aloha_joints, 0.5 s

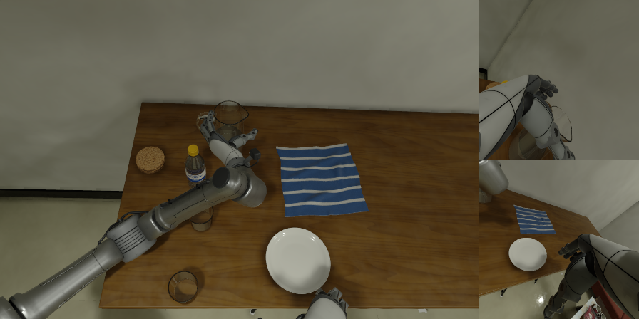R joints 98 68 -62 98 -98 87 -128, 616 -188 273, 0 0 -100, 100 0 0, 104, tips 9 -10 133, 25 112 135, 7 113 135, -11 113 131. L joints 69 16 -13 71 131 101 -46, 867 281 266, 88 43 -19, 44 -90 1, 104, tips 8 17 129, 25 -119 131, 7 -120 132, -11 -120 128. Torso joints 700. Camera 450 -99 977, 41 33 -85, 70 -71 6
[1.212, 0.284, -0.224, 1.236, 2.291, 1.771, -0.802, 1.00, 0.008, 0.017, 0.129, 0.025, -0.119, 0.131, 0.007, -0.120, 0.132, -0.011, -0.120, 0.128, 1.709, 1.193, -1.079, 1.716, -1.706, 1.515, -2.228, 1.00, 0.009, -0.010, 0.133, 0.025, 0.112, 0.135, 0.007, 0.113, 0.135, -0.011, 0.113, 0.131, 0.700]

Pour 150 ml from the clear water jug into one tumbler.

[1.169, 0.284, -0.215, 1.221, 2.286, 1.730, -0.763, 1.00, 0.008, 0.017, 0.129, 0.025, -0.119, 0.131, 0.007, -0.120, 0.132, -0.011, -0.121, 0.127, 1.709, 1.192, -1.080, 1.716, -1.707, 1.516, -2.227, 1.00, 0.009, -0.010, 0.133, 0.025, 0.112, 0.135, 0.007, 0.113, 0.135, -0.011, 0.113, 0.131, 0.700]
